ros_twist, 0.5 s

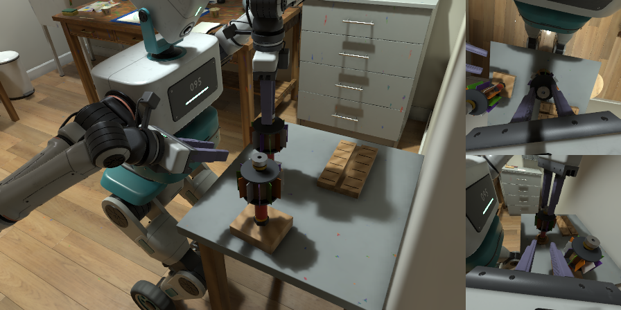R 305 -157 183, 21 81 -54, 97 -25 1, 36. L 349 13 196, 0 0 -100, -33 94 0, 42. Base. Camera 686 -653 652, -44 65 -61, 85 51 -7

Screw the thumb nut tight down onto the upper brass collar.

right_twist: {linear: {x: 0.000, y: 0.000, z: 0.000}, angular: {x: 0.00, y: 0.00, z: 0.00}}
right_gripper: {position: 0.036}
left_twist: {linear: {x: 0.000, y: 0.001, z: 0.000}, angular: {x: 0.01, y: 0.00, z: 2.14}}
left_gripper: {position: 0.042}
cmd_vel: {linear: {x: 0.000, y: 0.000}, angular: {z: 0.000}}
